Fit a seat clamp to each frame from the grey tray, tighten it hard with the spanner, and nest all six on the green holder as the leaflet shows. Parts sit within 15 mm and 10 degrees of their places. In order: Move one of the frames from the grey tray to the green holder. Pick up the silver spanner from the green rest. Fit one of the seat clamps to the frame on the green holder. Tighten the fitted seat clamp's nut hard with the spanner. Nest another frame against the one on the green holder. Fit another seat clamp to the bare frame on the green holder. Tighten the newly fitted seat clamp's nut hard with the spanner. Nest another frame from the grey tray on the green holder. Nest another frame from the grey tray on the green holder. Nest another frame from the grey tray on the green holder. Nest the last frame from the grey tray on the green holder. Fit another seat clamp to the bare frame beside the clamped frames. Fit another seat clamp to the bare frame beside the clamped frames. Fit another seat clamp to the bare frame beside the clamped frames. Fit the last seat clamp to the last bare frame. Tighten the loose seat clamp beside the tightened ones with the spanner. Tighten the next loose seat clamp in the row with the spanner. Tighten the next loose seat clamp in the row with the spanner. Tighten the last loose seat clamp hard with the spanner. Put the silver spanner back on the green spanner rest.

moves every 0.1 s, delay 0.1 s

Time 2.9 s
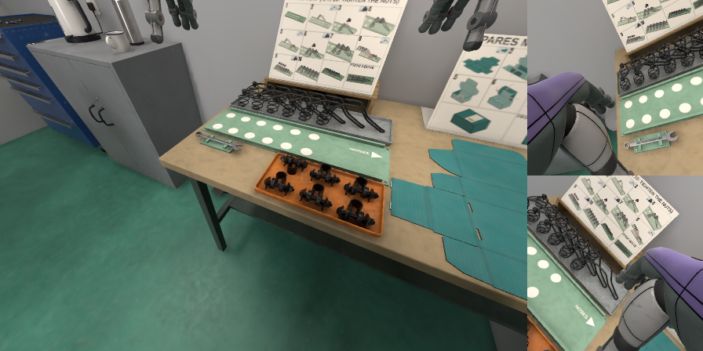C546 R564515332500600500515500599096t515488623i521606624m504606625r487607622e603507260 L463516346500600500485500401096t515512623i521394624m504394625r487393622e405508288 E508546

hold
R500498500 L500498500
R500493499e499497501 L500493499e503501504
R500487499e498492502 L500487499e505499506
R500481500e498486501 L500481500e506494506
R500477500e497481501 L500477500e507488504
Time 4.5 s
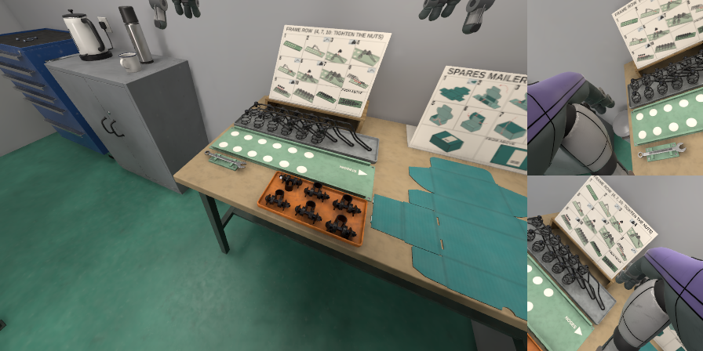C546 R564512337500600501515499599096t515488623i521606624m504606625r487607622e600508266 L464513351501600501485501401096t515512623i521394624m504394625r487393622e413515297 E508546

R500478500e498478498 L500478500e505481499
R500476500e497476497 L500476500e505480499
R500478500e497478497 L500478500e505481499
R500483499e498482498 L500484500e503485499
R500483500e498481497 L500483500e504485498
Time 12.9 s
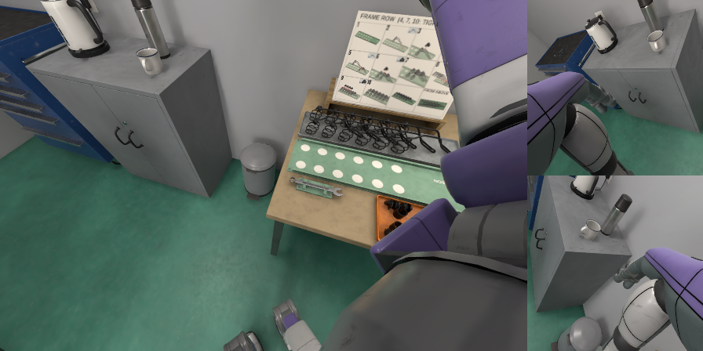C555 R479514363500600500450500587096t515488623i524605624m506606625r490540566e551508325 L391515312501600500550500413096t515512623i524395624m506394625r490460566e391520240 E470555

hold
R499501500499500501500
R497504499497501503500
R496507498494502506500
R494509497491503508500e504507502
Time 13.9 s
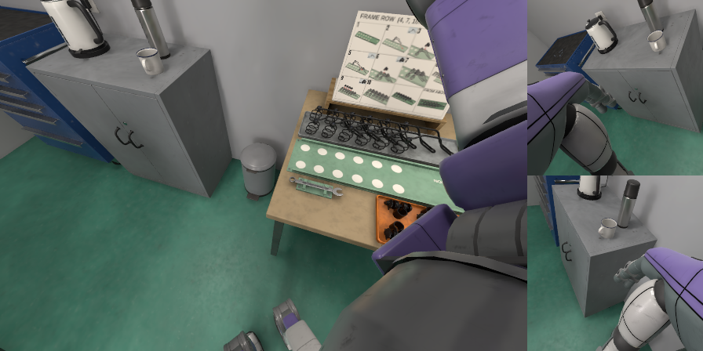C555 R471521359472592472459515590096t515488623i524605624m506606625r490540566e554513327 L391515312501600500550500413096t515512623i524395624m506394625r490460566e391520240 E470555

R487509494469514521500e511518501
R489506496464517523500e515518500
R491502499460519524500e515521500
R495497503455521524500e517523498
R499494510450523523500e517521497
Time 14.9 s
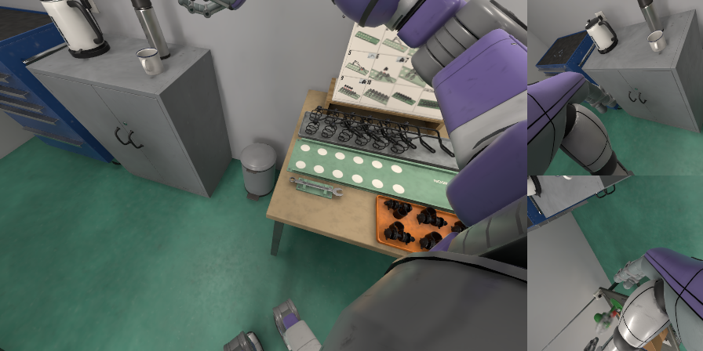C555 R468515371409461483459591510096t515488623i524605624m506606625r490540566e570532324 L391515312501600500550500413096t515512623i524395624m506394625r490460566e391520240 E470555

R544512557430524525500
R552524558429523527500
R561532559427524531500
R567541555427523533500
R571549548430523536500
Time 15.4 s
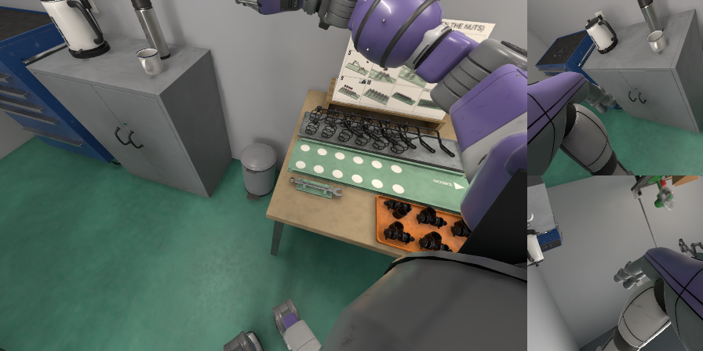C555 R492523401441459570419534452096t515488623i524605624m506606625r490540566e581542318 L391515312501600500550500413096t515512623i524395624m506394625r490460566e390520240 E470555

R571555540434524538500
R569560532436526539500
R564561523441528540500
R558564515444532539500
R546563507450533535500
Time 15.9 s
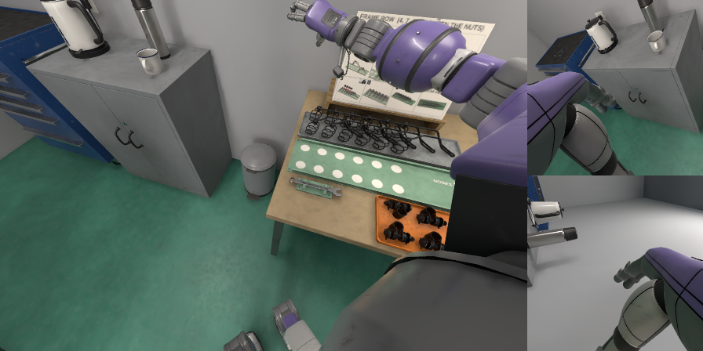C555 R534560422484550585427436524096t515488623i524605624m506606625r490540566e591544311 L391515312501600500550500413096t515512623i524395624m506394625r490460566e390520240 E470555

R534560501455534530500e499500501
R522554497462533523500e493500506
R513541494470530516500e490498509
R507534491475528511500e488497510
R503526490480526506500e486496511
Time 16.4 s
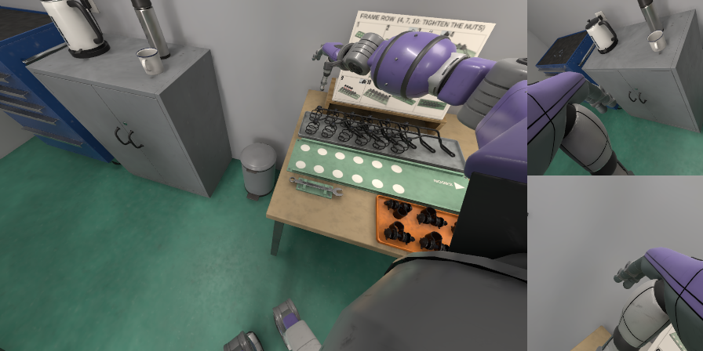C555 R548589420488591540492459591096t515488623i524605624m506606625r490540566e590543312 L391515312501600500550500413096t515512623i524395624m506394625r490460566e391520240 E470555

R503519490483525503500e485495512
R503513490486524501500e485494511
R504508489489523499500e486494510
R505503489491521498500e487493509
R505501489493519498500e488493509
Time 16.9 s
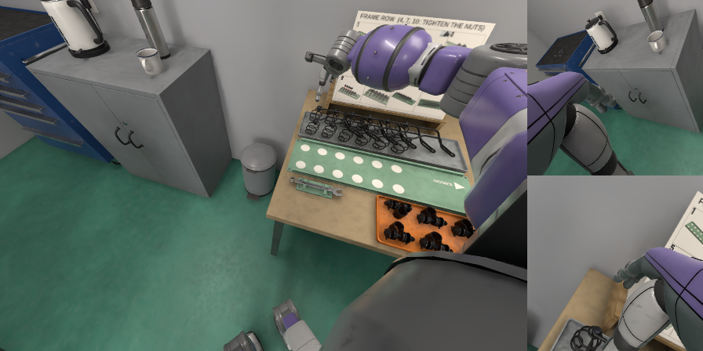C555 R551597414495598520532483593096t515488623i524605624m506606625r490540566e583541317 L391515312501600500550500413096t515512623i524395624m506394625r490460566e391520240 E470555

R505498491495517497500e490493506
R505497491496515497500e490494507
R505496493497513497500e492495504
R505496494498511497500e493496504
R504496495499509497500e494496504
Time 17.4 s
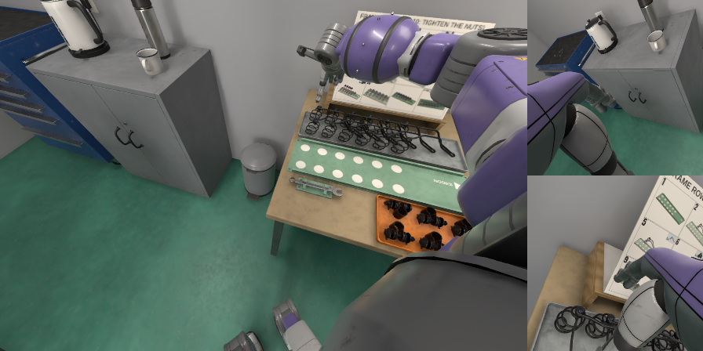C555 R554596408505599511560489580096t515488623i524605624m506606625r490540566e579538320 L391515312501600500550500413096t515512623i524395624m506394625r490460566e391520240 E470555

R503498496499506498500e496497503
R501497498499503499500
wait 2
R500500500
hold
Rt500501500m500499500
R500504500 L499504497
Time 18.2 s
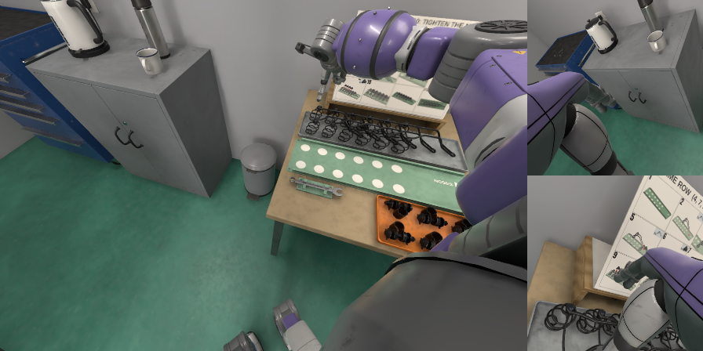C555 R556595407508599509565488575096t515488623i524605624m506606625r490540566e577536321 L391515312501600500550500413096t515512623i524395624m506394625r490460566e391520240 E470555

R500508500 L498509493e494504490
R500517500 L496518486e488507477
R500525499500501500500 L495527479e484510465
R500530499 L493536473e483517458
R500530500 L492540470e485522455
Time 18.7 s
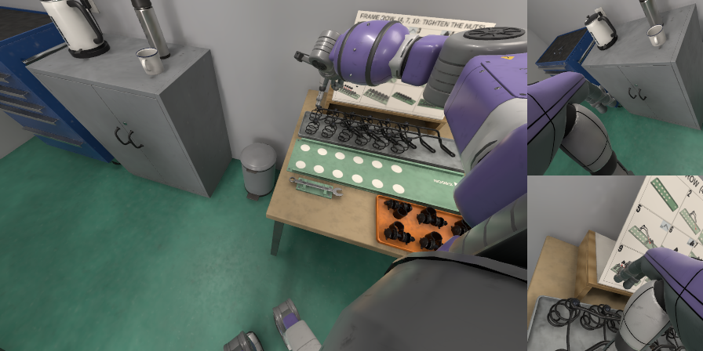C555 R556600407508599509565488575096t515489623i524605624m506606625r490540566e575539321 L390520307500600500550500413096t515512623i524395624m506394625r490460566e386523231 E470555

R500525500501500499500 L492542468
R500515500 L492541468
R501508499 L492542467
R500503500 L491543467
L491542467
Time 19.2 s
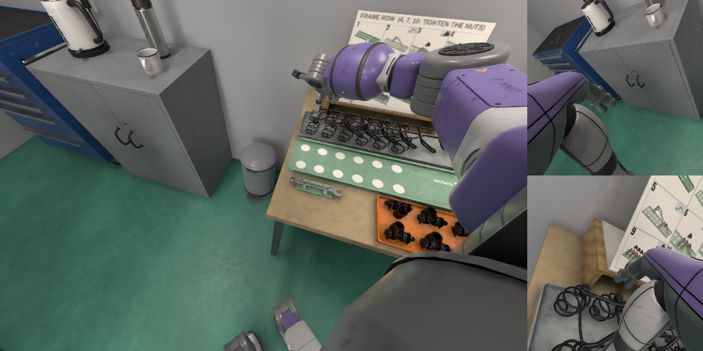C555 R556612407509599509566487574096t515489623i524605624m506606625r490540566e573543322 L386541291500600500550500413096t515512623i524395624m506394625r490460566e381534206 E470555

L492542468
L492543467
L492542468
L492541468
L492542468
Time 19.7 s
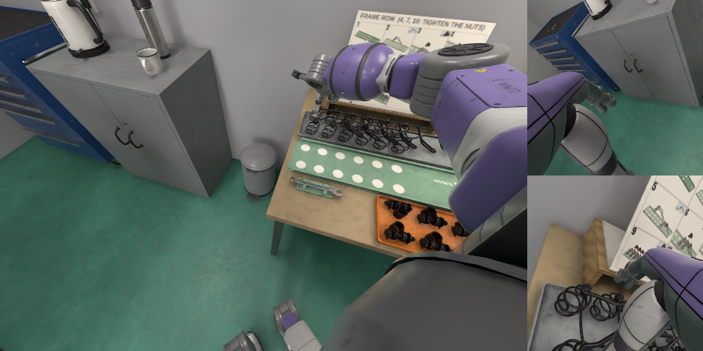C555 R556613407509599510566487574096t515489623i524605624m506606625r490540566e573543322 L382564274500600500550500413096t515512623i524395624m506394625r490460566e385534178 E470555

L492539470
L493535473500500501500
L495526480
L497517487500500500500
L498508493
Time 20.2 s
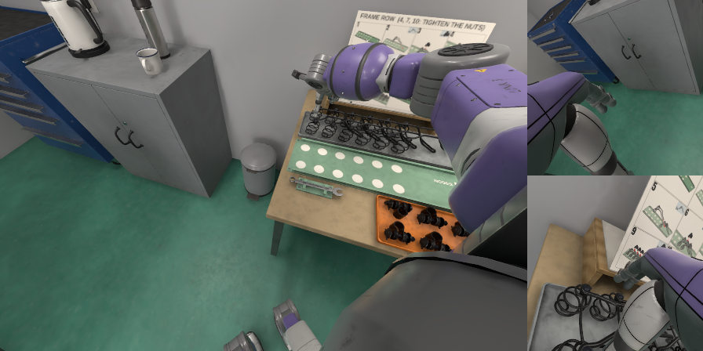C555 R556613407509599510566487574096t515489623i524605624m506606625r490540566e573543322 L378585258500600500550500413096t515512623i524395624m506394625r490460566e392523163 E470555

hold
L500500500
hold
hold
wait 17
R500505500
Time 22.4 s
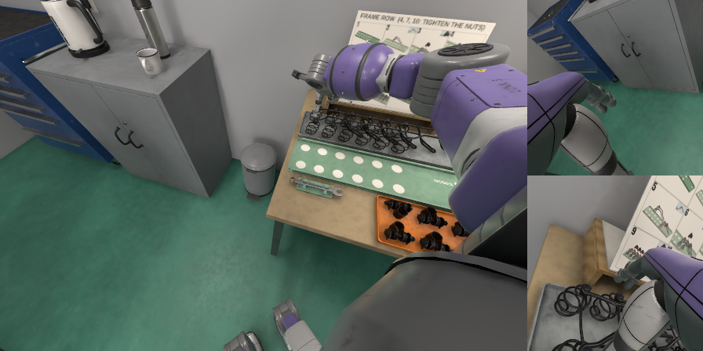C555 R556613407509599510566487574096t515489623i524605624m506606625r490540566e573543322 L377587256500600500550500413096t515512623i524395624m506394625r490460566e393522162 E470555

R501512501
R501521502499500501500
R502526502
R502524502
R501515501
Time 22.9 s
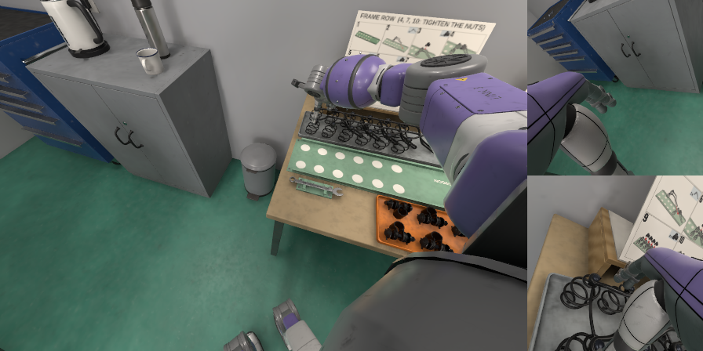C555 R556620407508599508566489574096t515489623i524605624m506606625r490540566e570547322 L377587256500600500550500413096t515512623i524395624m506394625r490460566e393522162 E470555

R500507500
R500502500
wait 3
Rt500508501i500494501m500497500
Rt500510501i500488501m500491500
Rt500509501i500493501m500488500
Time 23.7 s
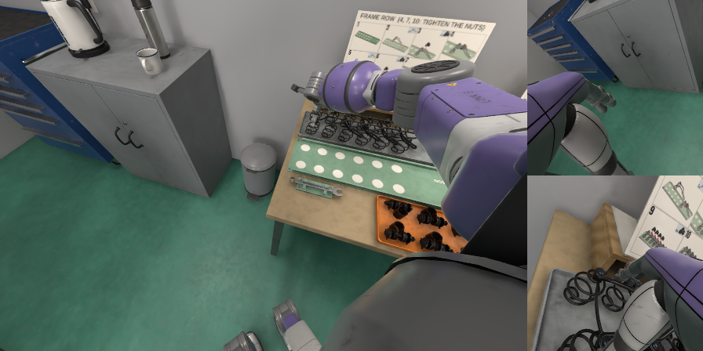C555 R556624408508599509566488574096t515489623i524605624m506605625r490540566e568549323 L377587256500600500550500413096t515512623i524395624m506394625r490460566e393522162 E470555

Rt500504501i500499500m501500500
R500500500t501526502i499489503m500494501r500501498
Rt502547498i498476503m500484500r500500497
Rt504559491i498468502m499475498
Ri498466502r500500497
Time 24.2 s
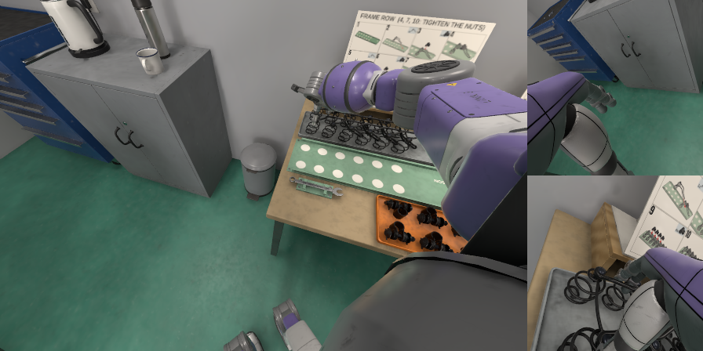C555 R556625408508599509566489574087t515497625i524602625m506597626r490540565e568549323 L377587256500600500550500413096t515512623i524395624m506394625r490460566e393522162 E470555

Rt504558488i498464500m500478497r500500497
hold
Rr500501497
hold
Rt504556490i498467501m500483498r500501497
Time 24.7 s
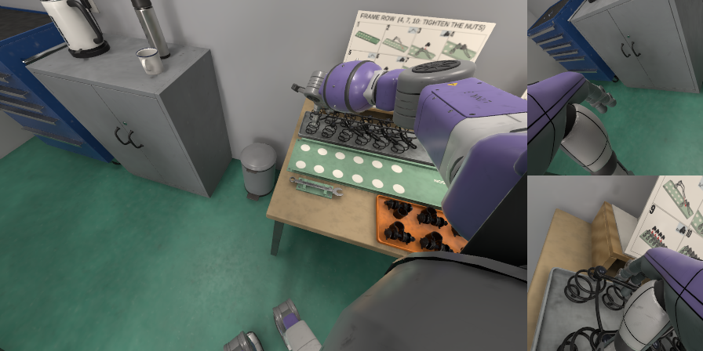C555 R556625407507599508566489574083t515498624i524600625m506592625r490540560e568549323 L377587256500600500550500413096t515512623i524395624m506394625r490460566e393522162 E470555

R499499501t504553492i498469502m500485499
R495496503501499499500t503551493i498470502m500487499r500501498
R489491505t503550493i498471501
R482485506r500501499
R478481507501500499500
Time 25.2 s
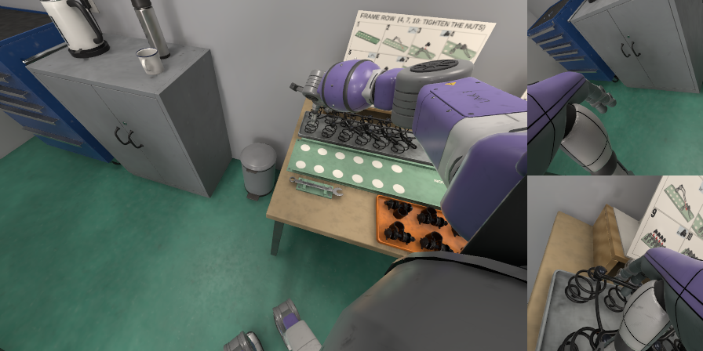C555 R554623408507599509565489575083t515498624i524601625m506592626r490542557e567549323 L377587256500600500550500413096t515512623i524395624m506394625r490460566e393522161 E470555

R475481508
R475483508t504547494i498471502m500487499r500501499e479493507
R474483508t504545495i498472502m500489499
R476481508t504543496i498473502
R479479506t504542496i498474502m500490499
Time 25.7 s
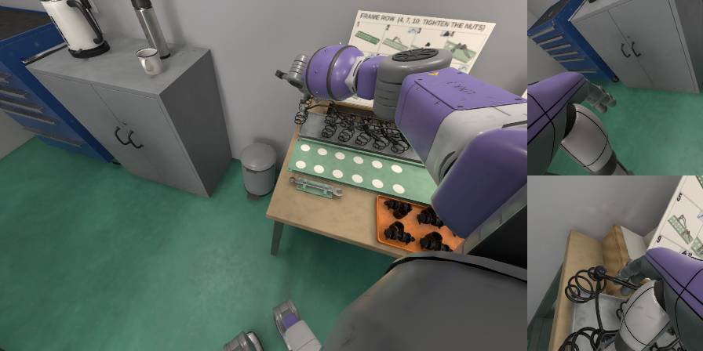C555 R542614412508599510565488575083t514498624i524601624m506592625r490543555e558546326 L377587256500600500550500413096t515512623i524395624m506394625r490460566e393522161 E470555

R482474505m500490500
R489464503t503541497
R497457500t503540497
R511459491
R522470481t503542496m500489499e541481492
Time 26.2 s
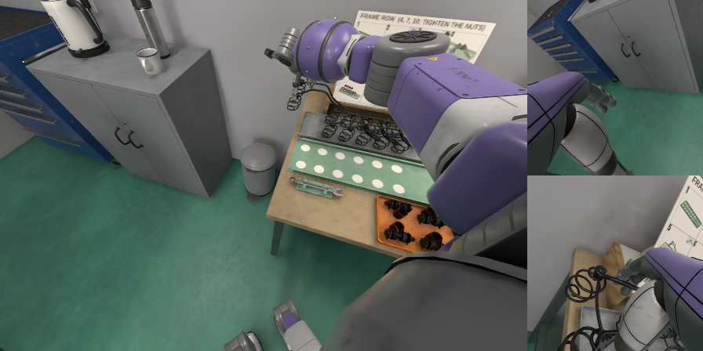C555 R535599415508599510565487575083t515498624i524601624m506593626r490543555e555540328 L377587256500600500550500413096t515512623i524395624m506394625r490460566e393522161 E470555

R534484471e552486486
R541495464e557491479
R545500461
R545500462t503540497m500490500
R545500461
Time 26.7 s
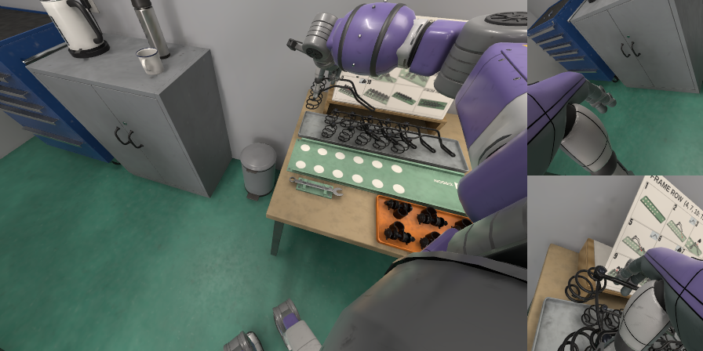C555 R549591402508599510565487575083t515498624i524601624m506592625r490543555e580534319 L377587256500600500550500413096t515512623i524395624m506394625r490460566e393522161 E470555

R544500461
R545500461
R544500462
R545500462
R544499462
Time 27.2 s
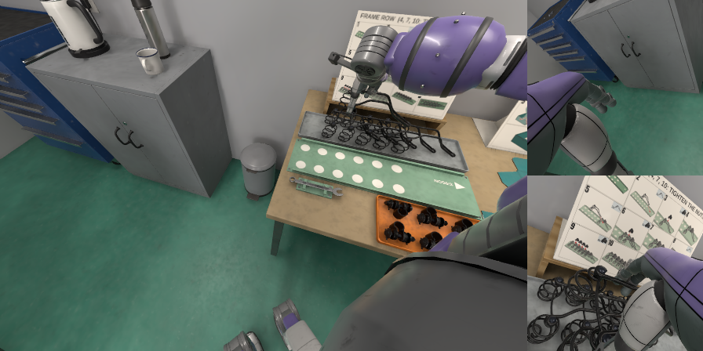C555 R575591380508599510565487575083t515498624i524601624m506592626r490543555e603532300 L377587256500600500550500413096t515512623i524395624m506394625r490460566e393522161 E470555

R544499462
R544500462e524496449
R543500463
R543500462
R543501462
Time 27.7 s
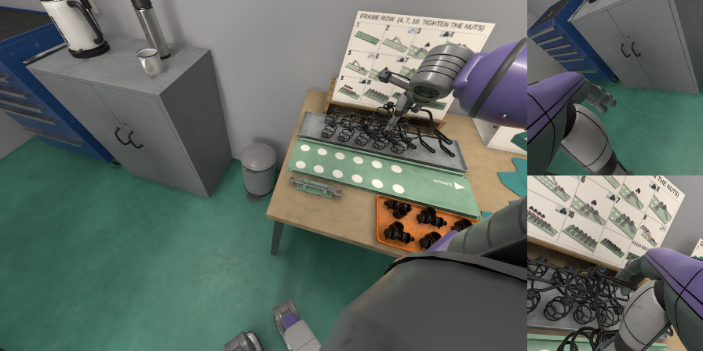C555 R595591362508599510565487575083t515498624i524601624m506592626r490543555e617530274 L377587257500600500550500413096t515512623i524395624m506394625r490460566e393522162 E470555

R542504463e507494451
R538513467e503497459
R534524471e501500469
R526533479e500504483
R518539485e500508495
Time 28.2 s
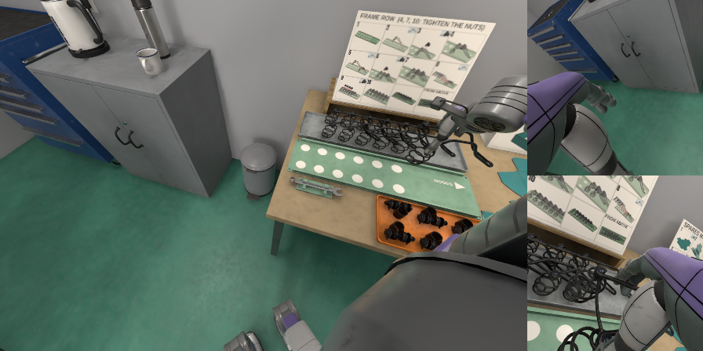C555 R618597343508599510565488575083t515498624i524601624m506592626r490543555e620527251 L377587256500600500550500413096t515512623i524395624m506394625r490460566e393522162 E470555

R508542492e500513505
R504539496e500514510
R501529499e500511510
R500519499e500507507
R499508500e500503503
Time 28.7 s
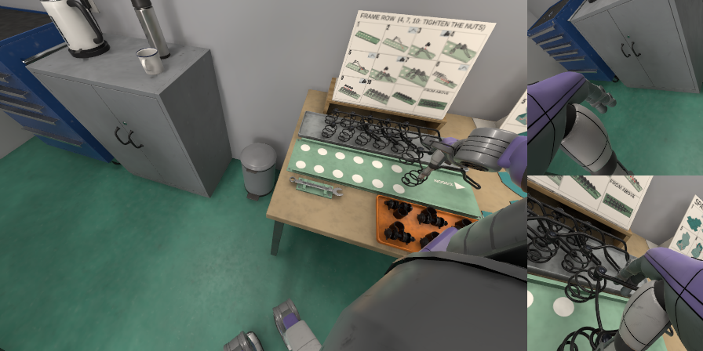C555 R623616338508599510565488575083t515498624i524601624m506592626r490543555e620533252 L377587256500600500550500413096t515512623i524395624m506394625r490460566e393522161 E470555

Re500501500
hold
hold
R499504499498501501500t502540497i498473502
R498509498497501502500
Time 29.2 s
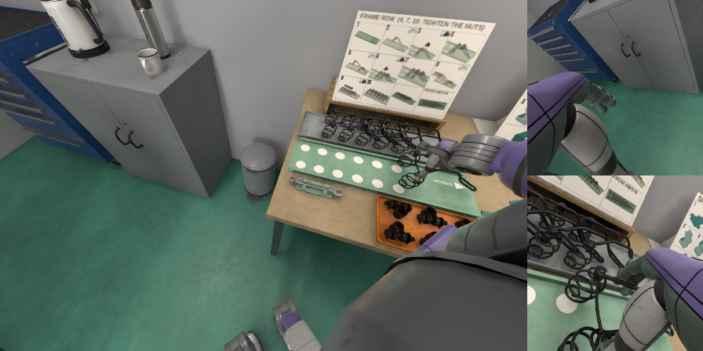C555 R623619338508599510565488575083t515498624i524601624m506592626r490543555e620534253 L377587256500600500550500413096t515512623i524395624m506394625r490460566e393522162 E470555

R498511498
R500509499499501501500
R500505499
hold
hold
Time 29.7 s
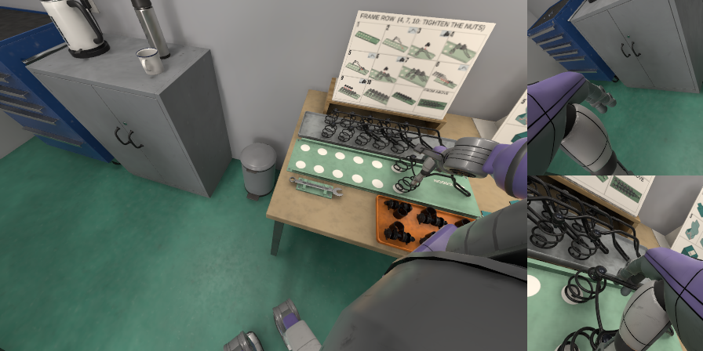C555 R623624337505600506567492574083t515498624i524601624m506592626r490543555e620534256 L377587256500600500550500413096t515512623i524395624m506394625r490460566e393522162 E470555

R500499500
R500500500t502531500i499479503m500492500
Rt500510501i500493501m500497500
Rt500499500i500501500m500501500
Rm500501500
Rt500499500i500502500m500502500
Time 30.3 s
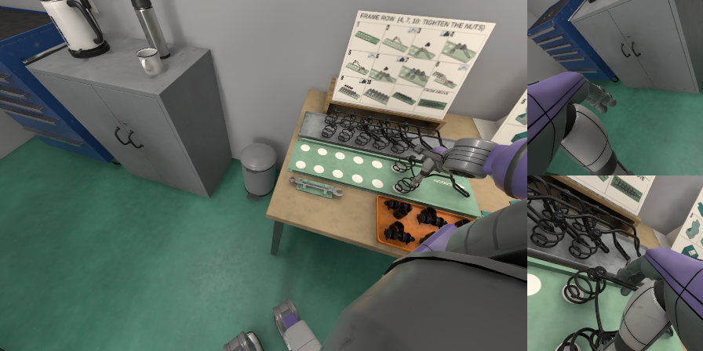C555 R622624337505600506567492574086t515496624i524601624m506593626r490543555e620535256 L377587256500600500550500413096t515512623i524395624m506394625r490460566e393522162 E470555

Ri500502500m500502500
Rt500496500i500505500m500508500r500499502
Rt501493499m500513499r500498506
R500500500t501495499i499501500m500510499r500498507
Rm500504500r500498507
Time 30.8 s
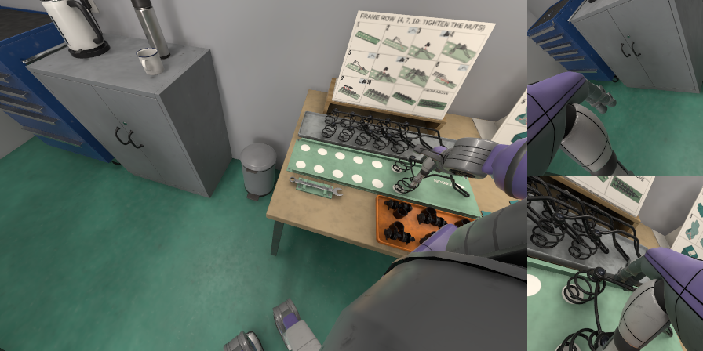C555 R622624337505600506567492574096t515489623i524607624m506604626r490542559e620534256 L377587256500600500550500413096t515512623i524395624m506394625r490460566e393522162 E470555

Rr500499505
Ri500499501m500499500
hold
Rr500500501
hold
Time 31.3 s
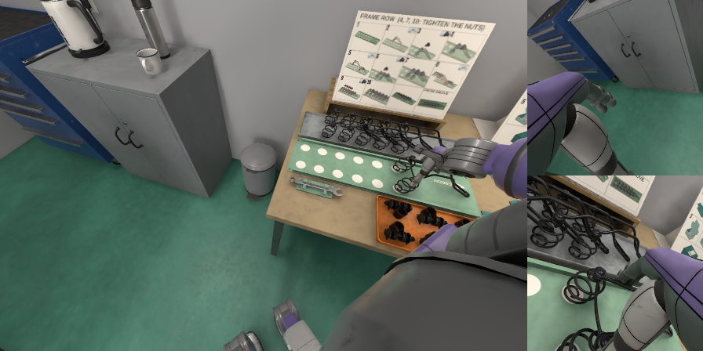C555 R623624337505600506567492574096t515488623i523605625m506605625r490540565e620534256 L377587256500600500550500413096t515512623i524395624m506394625r490460566e393522162 E470555

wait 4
Ri501502499
R500499500
R500495500
R499490499
R499481498i500503499
R499472498i500503499
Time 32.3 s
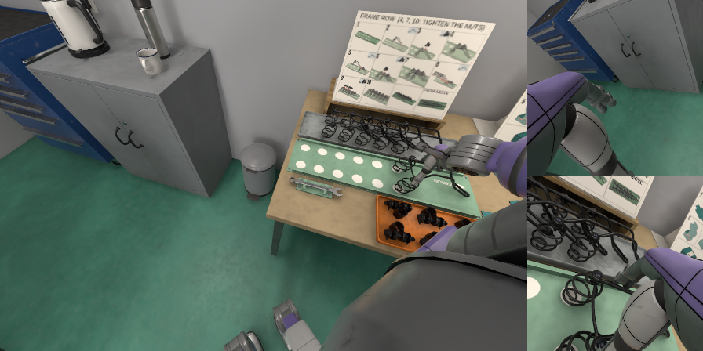C555 R622621337505600506567492574096t515488623i524602625m506605625r490540566e620534255 L377587256500600500550500413096t515512623i524395624m506394625r490460566e393522162 E470555

R499468498
R499469499e500490487
R499477500
R500485501
R500494501
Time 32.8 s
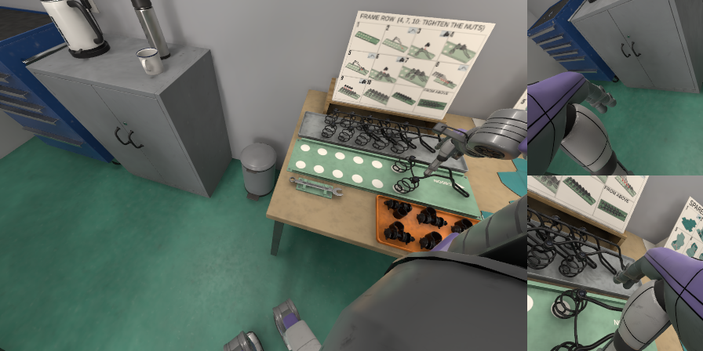C555 R622607337505600506567492574096t515488623i524603625m506605625r490540566e621528249 L377587257500600500550500413096t515512623i524395624m506394625r490460566e393522162 E470555

R500498500
hold
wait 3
B499498497
B495493488
B491486476
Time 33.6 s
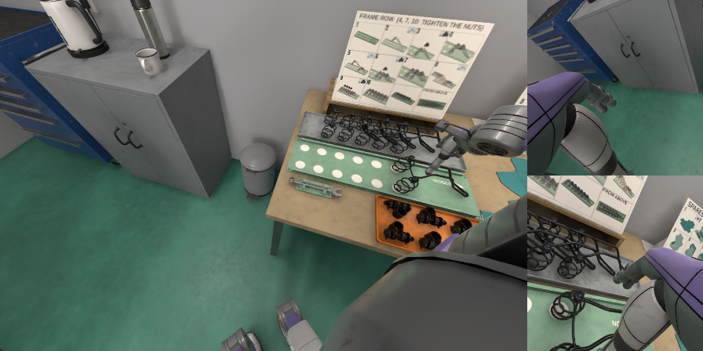C555 R622606337506600506567492574096t515488623i524603625m506605625r490540566e620527249 L377587257500600500550500413096t515512623i524395624m506394625r490460566e393522161 E470555

B486479463
B482473453
B478469446
B477467443
B477467442
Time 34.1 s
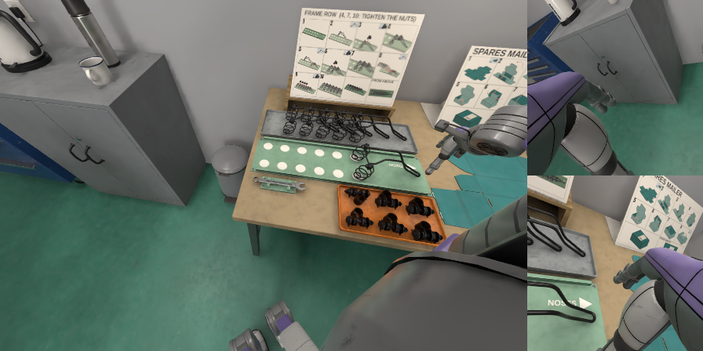C555 R622606337505600506567492574096t515488623i524603625m506605625r490540566e618527251 L377587256500600500550500413096t515512623i524395624m506394625r490460566e392522159 E470555

B479469446
B481472452
B485478462
B490484472
B495492485
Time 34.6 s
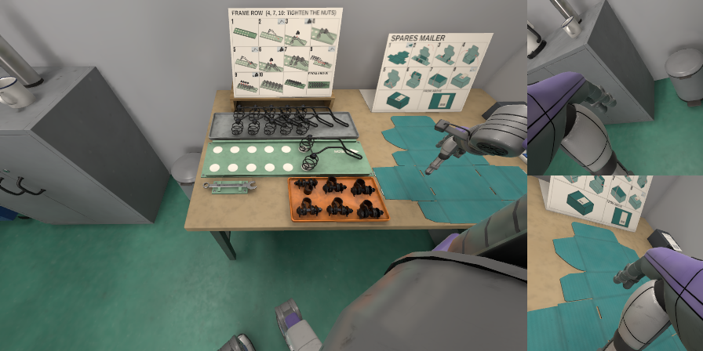C555 R622606337505600506567492574096t515488623i524603625m506605625r490540566e618527250 L377587256500600500550500413096t515512623i524395624m506394625r490460566e392522160 E470555

B498496493
B499494490
B497487480
B495479470
B493473462
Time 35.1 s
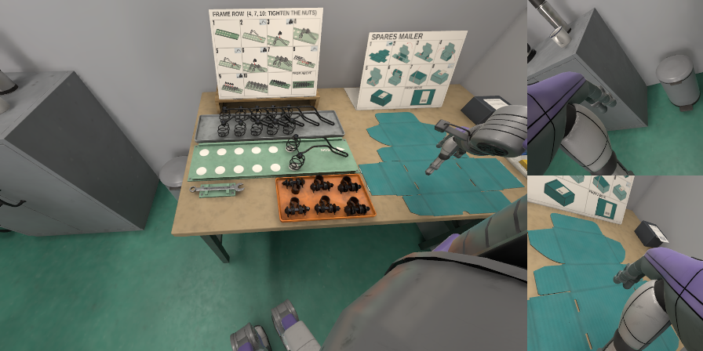C555 R622605337506600506567491574096t515488623i524603625m506605625r490540566e620527250 L378587257500600500550500413096t515512623i524395624m506394625r490460566e393522160 E470555

B493469455
B492467451
R500500500 B491466449
B491466450
B491467452
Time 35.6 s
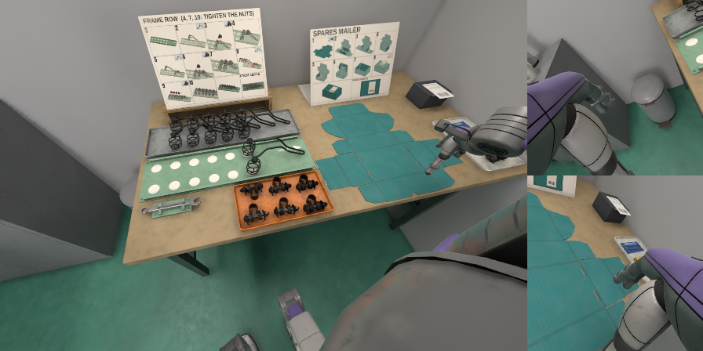C555 R622606337505600506567492574096t515488623i524603625m506605625r490540566e618527250 L377587256500600500550500413096t515512623i524395624m506394625r490460566e392522159 E470555

B493470457
B494476465
B496482472
B497489482
hold
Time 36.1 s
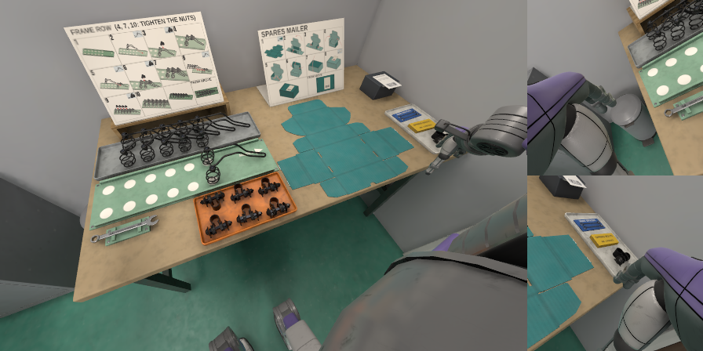C555 R622606337505600506567492574096t515488623i524603625m506605625r490540566e619527249 L377587256500600500550500413096t515512623i524395624m506394625r490460566e392522160 E470555

hold
hold
hold
hold
hold
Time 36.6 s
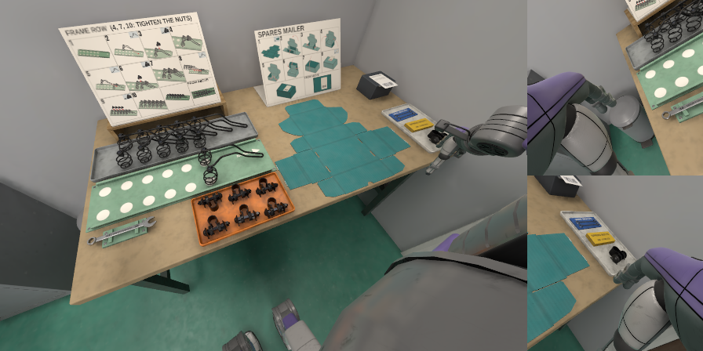C555 R622606337505600506567492574096t515488623i524603625m506605625r490540566e621527249 L377587257500600500550500413096t515512623i524395624m506394625r490460566e393522162 E470555

hold
hold
R494500500500497500500t500511501i500495500m500495500 L502503505t500495501i500509501m500506500
R486500500500494500500t500516501i500490500m500489500 L506506512500501500500t500489501i500514501m500511500
R473500501499488500500t500516501i500490500m500488500 L511512523500503500500t500489501i500514500m500512500
R461501502499482500500t499513500m500488500 L515518532500504500500t500487500i500511500m500512500
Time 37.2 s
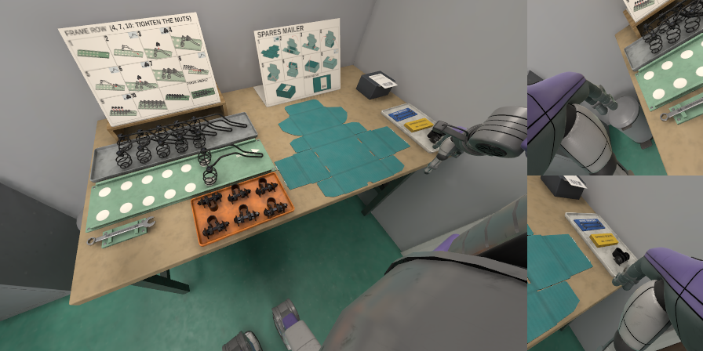C555 R619606337505600507564492577087t516497624i524598627m506600625r490540566e620527249 L378588259500600500550500413091t515507624i524403626m506399625r490460566e391524164 E470555

R453501502499479499500t499514500i500493499m500488500 L519523538500504500500t500488500i500512500m500512500
R448501501499477499500t500514500i500490500m500488500 L521527542500504500500t500487500i500513500m500512500
R446500501499475500500t500506500i500489500m500488500e500500509 L521530543500505500500t500487500i500512500m500512500
R446500500499475500500t500503500i500488500m500489500 L521532542500505500500t500489500i500512500m500512500
R446501499499475500500t500502500i500495500m500495500 L519535538500504501500t500490500i500510500m500512500
